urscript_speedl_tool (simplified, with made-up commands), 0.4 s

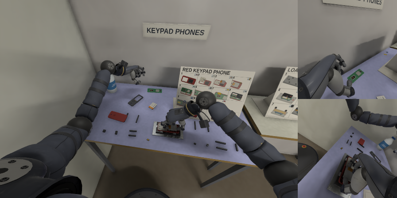R 118 522 300, -1 100 -9, -99 0 14, 23, tips 16 20 107, 17 72 108, 6 44 64, -10 41 58, -22 41 53. L -39 430 597, 60 80 -7, -40 22 -89, 28, tips 16 -17 107, 16 -77 108, 6 -44 74, -10 -40 66, -22 -39 60. Base. Head 17 45. Camera 552, 0 71 70, 100 0 0

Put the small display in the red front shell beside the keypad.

right: speedl(in_tool([0.000, 0.001, 0.013, -0.03, 0.08, 0.02]), a=5)
right: rq_move(235)
right: set_thumb([0.000, 0.000, 0.000])
right: set_index([0.000, 0.000, 0.000])
right: set_middle([0.000, 0.000, 0.000])
right: set_ring([0.000, 0.000, 0.000])
right: set_little([0.000, 0.000, 0.000])
left: speedl(in_tool([0.000, 0.000, 0.000, 0.00, 0.00, 0.00]), a=5)
left: rq_move(181)
left: set_thumb([0.000, 0.000, 0.000])
left: set_index([0.000, 0.000, 0.000])
left: set_middle([0.000, 0.000, 0.000])
left: set_ring([0.000, 0.000, 0.000])
left: set_little([0.000, 0.000, 0.000])
set_base([0.000, 0.000, 0.000])
set_head([0.00, 0.00])
